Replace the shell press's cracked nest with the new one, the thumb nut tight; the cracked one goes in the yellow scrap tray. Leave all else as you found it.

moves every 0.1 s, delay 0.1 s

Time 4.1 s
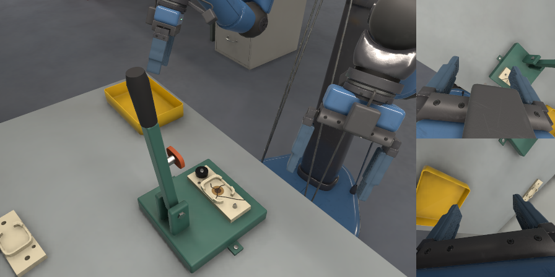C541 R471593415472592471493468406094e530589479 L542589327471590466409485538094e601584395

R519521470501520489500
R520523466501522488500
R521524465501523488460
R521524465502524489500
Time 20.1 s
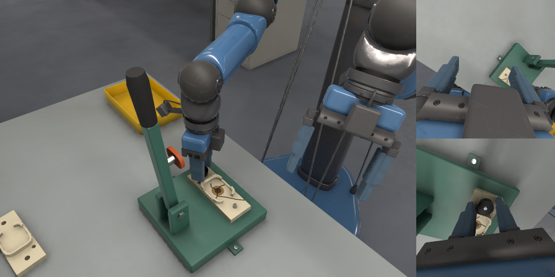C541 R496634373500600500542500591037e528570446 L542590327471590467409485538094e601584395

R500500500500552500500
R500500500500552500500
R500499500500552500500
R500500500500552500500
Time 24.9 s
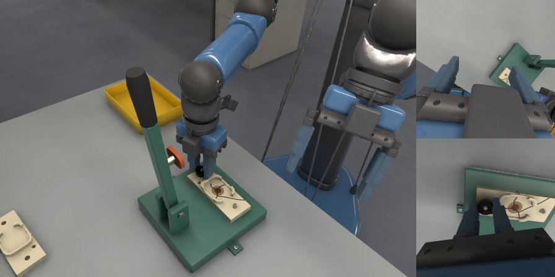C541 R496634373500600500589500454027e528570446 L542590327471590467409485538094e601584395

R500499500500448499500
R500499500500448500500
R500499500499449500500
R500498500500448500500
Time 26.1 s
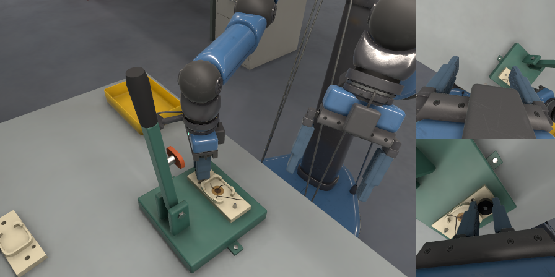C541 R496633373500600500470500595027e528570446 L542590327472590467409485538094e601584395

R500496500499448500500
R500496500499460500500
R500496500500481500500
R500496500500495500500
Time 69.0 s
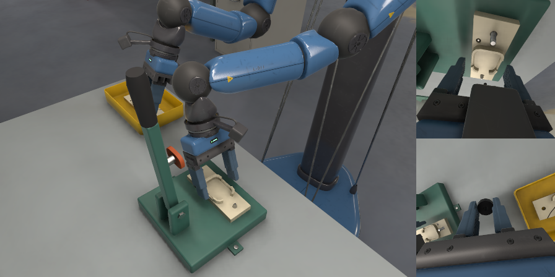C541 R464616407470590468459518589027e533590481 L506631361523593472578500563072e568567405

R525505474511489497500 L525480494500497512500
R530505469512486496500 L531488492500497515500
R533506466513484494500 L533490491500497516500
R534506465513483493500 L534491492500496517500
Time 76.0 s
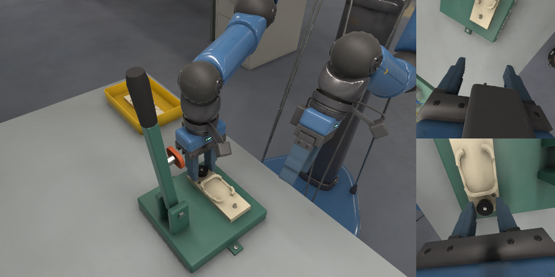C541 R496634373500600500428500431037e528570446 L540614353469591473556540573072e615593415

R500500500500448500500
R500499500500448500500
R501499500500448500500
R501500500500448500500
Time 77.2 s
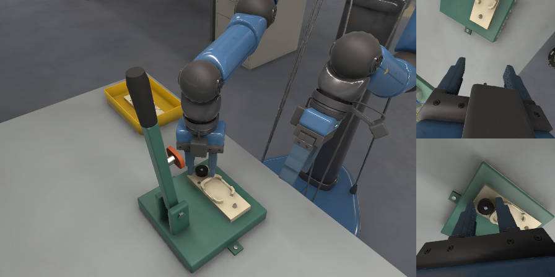C541 R496634373500600500600500498037e528571446 L540613353469591473556540573072e615593415

R500499500500449500500
R500499500500448500500
R500499500500448500500
R500500500500448500500
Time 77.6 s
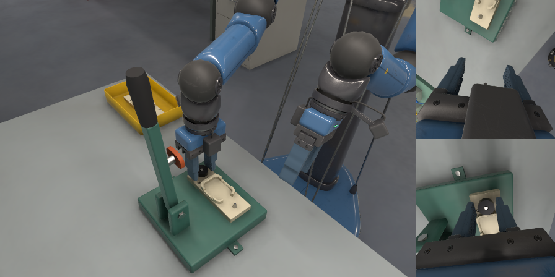C541 R496633373500600500572500570037e528570446 L540614353469591473556540573072e615593415

R500500500500448500500
R500499500500448500500
R501499500500448500500
R501500500500448500500
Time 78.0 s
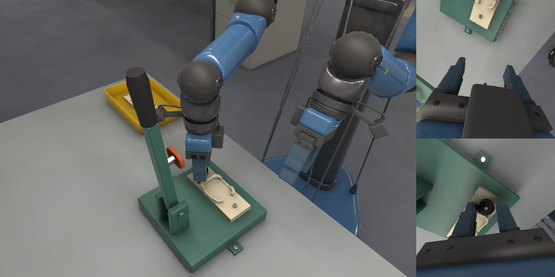C541 R496633373500600500501500600037e528570446 L540614353469591473556540573072e615593415

R500500500500448500500
R500499500499452500500
R500499501499470500500
R500500501
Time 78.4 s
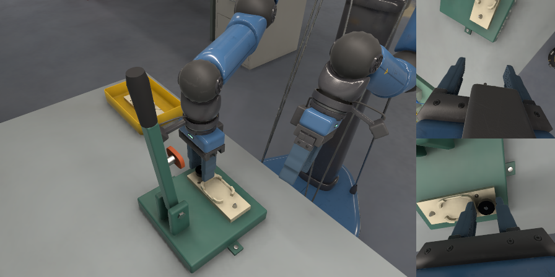C541 R496633373500600500435500576037e528570446 L540614353469591473556540573072e615593415

hold
hold
R500500500500500500463
hold
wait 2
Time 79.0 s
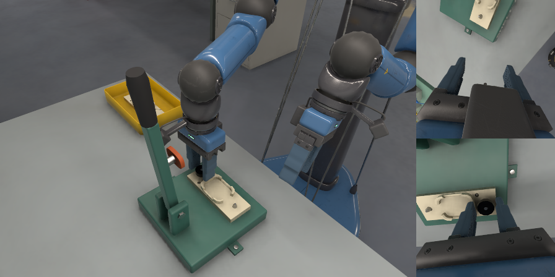C541 R496633373500600500432500574037e528570446 L540614353469591473556540573072e615593415

hold
hold
R500499500500504500500
R500499500500522500500
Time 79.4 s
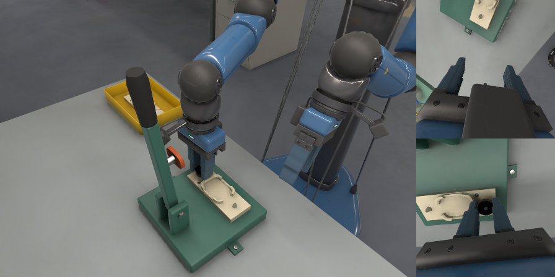C541 R496633373500600500433500574027e528570446 L540614353469591473556540573072e615593415

R500499500500541500500
R500499500500550500500
R501499500500552500500
R501499500500552500500
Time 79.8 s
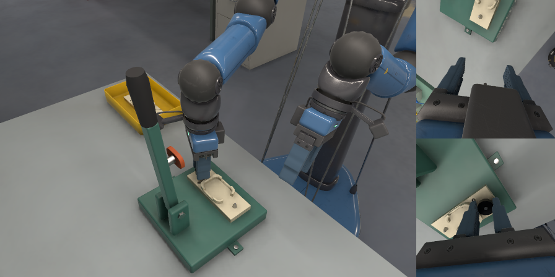C541 R496633373500600500487500599027e528571446 L540613353469591473556540573072e615593415

R501499500500552500500
R501499499500552500500
R500499499500552500500
R500499499500552500500
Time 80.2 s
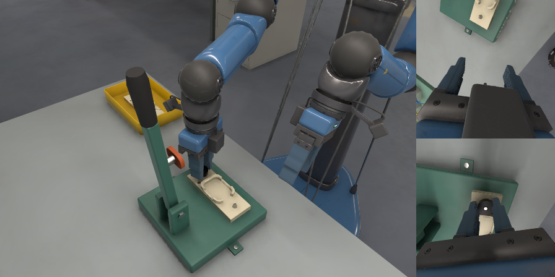C541 R496633373500600500561500579027e528571446 L540613353469591473556540573072e615593415

R500499499500552500500
R500499499500552500500
R500499499500552500500
R500499499500552500500
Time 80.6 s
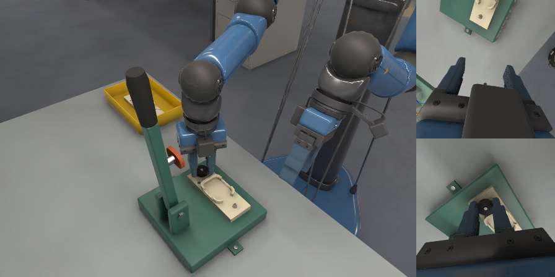C541 R496633373500600500599500513027e528571446 L540613353469591473556540573072e615593415

R500499499500552500500
R500499499500552500500
R500499499500552500500
R499499499499552500500
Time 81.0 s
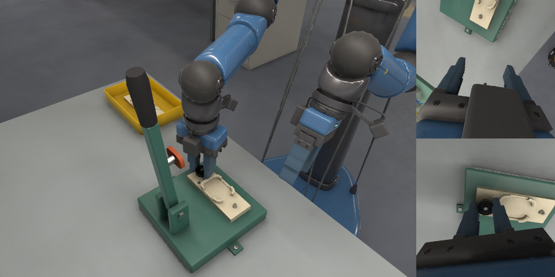C541 R496634373500600500579500439027e528570446 L540613353469591473556540573072e615593415

R499499499499552500500
R499499499500552500500
R499499499500552500500
R499499499500552500500
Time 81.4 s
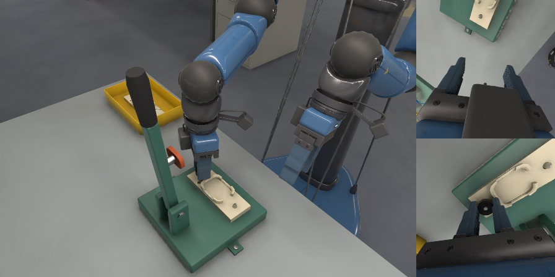C541 R497634373500600500513500401027e528570446 L540613353469591473556540573072e615593415

R499499499500552500500
R499499500500552501500
R499499500500552501500
R499499500500552500500
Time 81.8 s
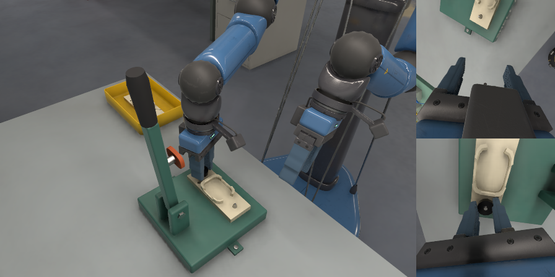C541 R496634373500600500439500421027e528570446 L540614353469591473556540573072e615593415

R499499500500552500500
R499499500500552501500
R500499500500549500500
R500499500500531500500
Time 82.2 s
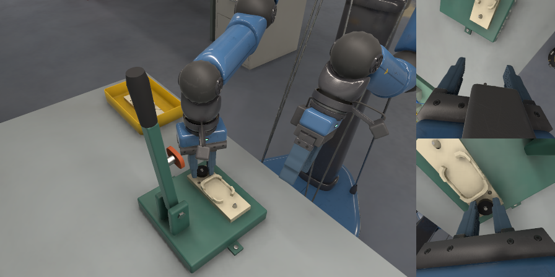C541 R496634373500600500401500486027e528570446 L540613353469591473556540573072e615593415

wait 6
R500498500
hold
hold
R500498500500500500510
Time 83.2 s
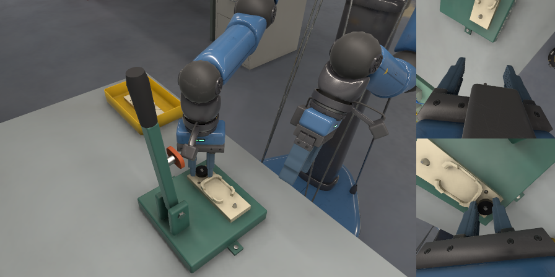C541 R496634373500600500400500504027e528570446 L540614353469591473556540573072e615593415

hold
hold
hold
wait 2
R500501501500489500500
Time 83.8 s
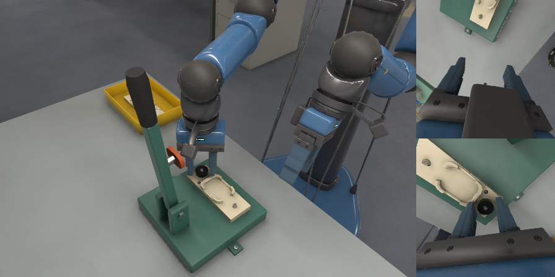C541 R496633373500600500400500504037e528570446 L540613353469591473556540573072e615593415

R500500501500468500500
R500500500500453500500
R500499500500448500500
R501499500500448500500
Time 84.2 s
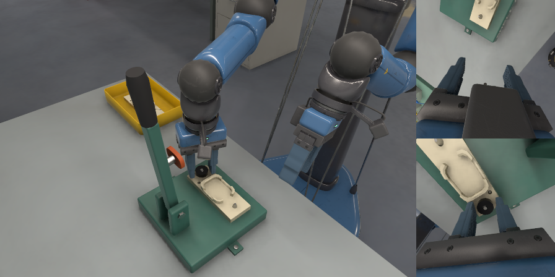C541 R496633373500600500407500463037e528570446 L540614353469591473556540573072e615593415

R501500500500448500500
R500500500500448500500
R500500500500448500500
R500500501500448500500
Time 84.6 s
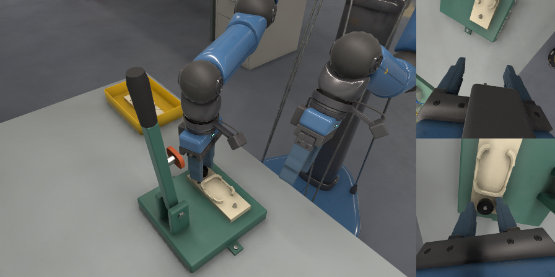C541 R496633373500600500460500408037e528570446 L540614353469591473556540573072e615593415

R500500501500449500500
R500499500500449500500
R500499500500448500500
R500500500500448500500
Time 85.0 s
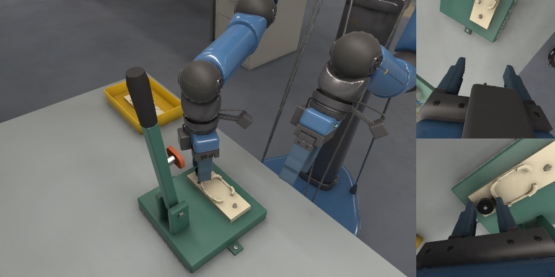C541 R496633373500600500536500407037e528570446 L540614353469591473556540573072e615593415

R500500500500448500500
R500499500500448500500
R500499500500448500500
R500500500500448500500
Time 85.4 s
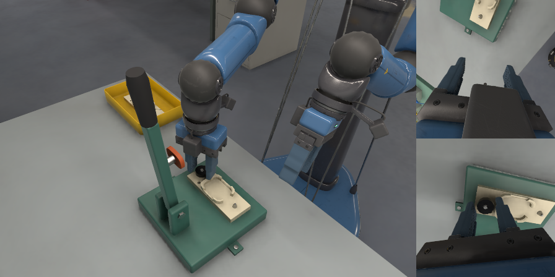C541 R496633373500600500592500460037e528570446 L540614353469591473556540573072e615593415

R500500500500448500500
R500499500500448500500
R501499501500448500500
R501500500500449500500
